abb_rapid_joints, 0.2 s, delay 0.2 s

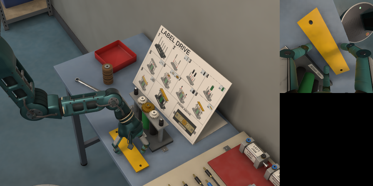R joints 23 8 84 -28 -61 -133, 427 -196 28, 0 0 -100, -45 89 0, 89, tips 0 -53 152, 46 27 153, -46 26 153. Torso joints 839. Base. Camera -37 -922 1263, 39 56 -74, 82 -57 1
MoveAbsJ [23.0,7.5,83.5,-27.8,-61.5,-132.9], vmax, fine, tool0;
g_MoveTo 89.3;
Set_thumb [0.0,-53.0,152.0];
Set_index [46.0,26.6,152.7];
Set_middle [-45.7,26.4,152.7];
Set_torso [838.6];
Set_base [0.0,0.0,0.0];

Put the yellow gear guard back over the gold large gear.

MoveAbsJ [23.0,8.0,80.0,-28.8,-58.7,-131.1], vmax, fine, tool0;
g_MoveTo 89.6;
Set_thumb [0.0,-53.6,152.5];
Set_index [46.4,26.5,152.7];
Set_middle [-46.2,26.3,152.7];
Set_base [0.2,0.0,0.0];
